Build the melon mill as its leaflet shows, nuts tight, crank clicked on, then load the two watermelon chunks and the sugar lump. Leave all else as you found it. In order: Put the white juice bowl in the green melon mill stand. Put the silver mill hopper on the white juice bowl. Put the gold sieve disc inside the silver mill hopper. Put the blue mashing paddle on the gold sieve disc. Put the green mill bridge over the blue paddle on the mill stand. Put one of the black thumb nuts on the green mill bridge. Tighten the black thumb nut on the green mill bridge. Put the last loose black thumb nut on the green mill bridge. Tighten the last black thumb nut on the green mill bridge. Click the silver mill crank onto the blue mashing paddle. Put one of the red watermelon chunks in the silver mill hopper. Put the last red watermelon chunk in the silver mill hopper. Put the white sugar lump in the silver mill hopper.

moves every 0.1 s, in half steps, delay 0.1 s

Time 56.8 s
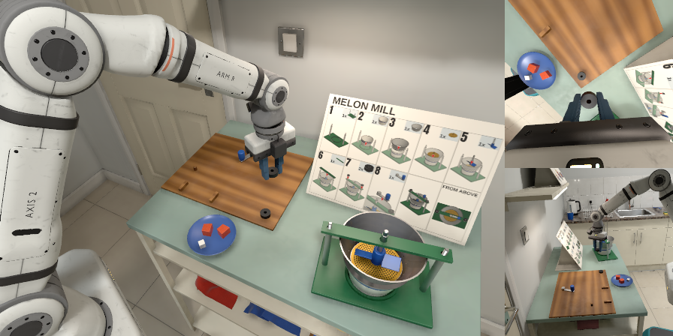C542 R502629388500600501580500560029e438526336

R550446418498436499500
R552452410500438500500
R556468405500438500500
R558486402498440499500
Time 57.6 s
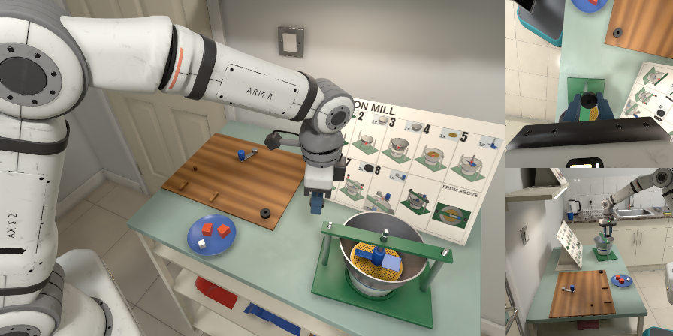C542 R523624353500600500515500599029e445525322

R506524490500490500500
hold
hold
hold
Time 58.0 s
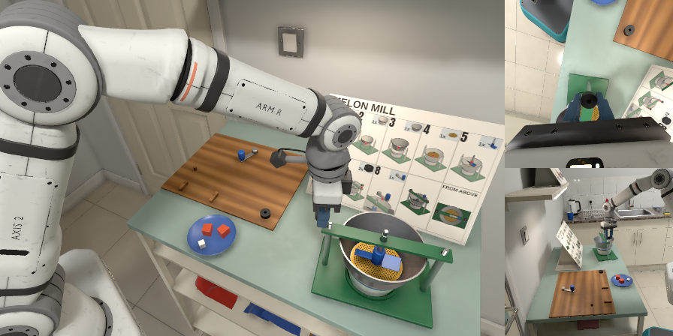C542 R524627352500600500511500599029e447526322

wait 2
R509502496
R519506495
R522508495
R518508497
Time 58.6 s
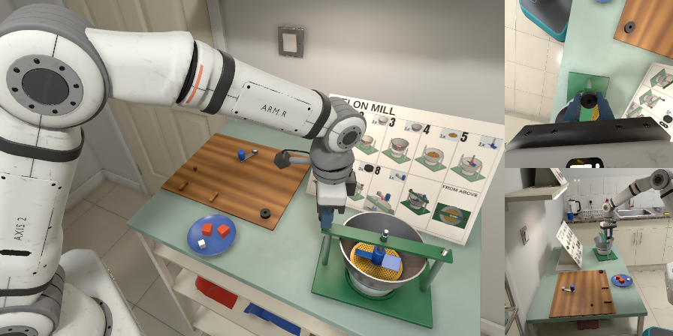C542 R527629351500600500511500599029e449527323

R511506497
R505508499
R503510499
R500510500
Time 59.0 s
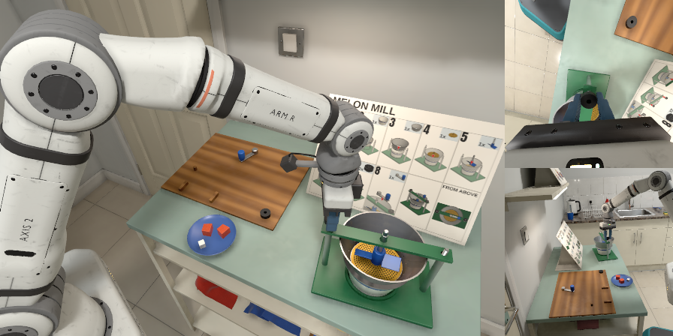C542 R529630351500600500511500599029e451529323

R500510500
R500512500
R500512500
R500508500
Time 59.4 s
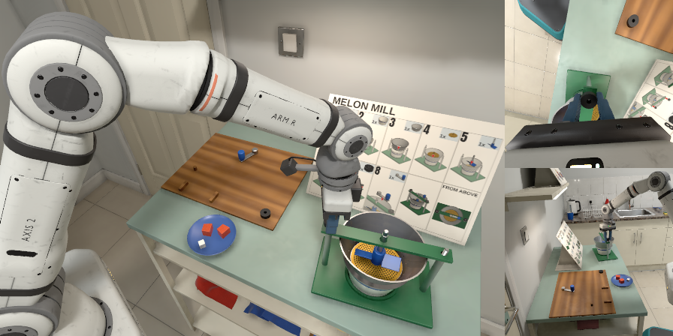C542 R529633351500600500511500599029e452529323

hold
hold
hold
R500500500500548500500
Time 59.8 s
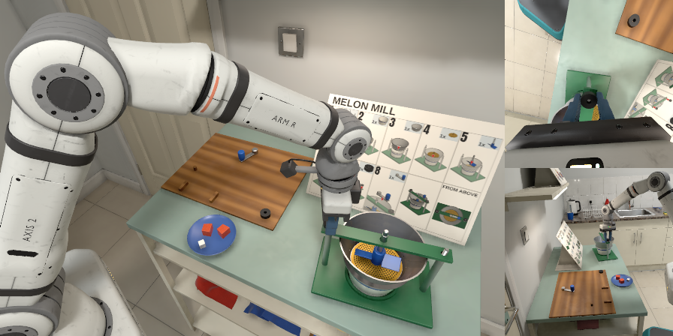C542 R529633351500600500511500599029e452529323

R499500502500596500500
R499500502500620500500
R499500502500622500500
R499500502500622500500
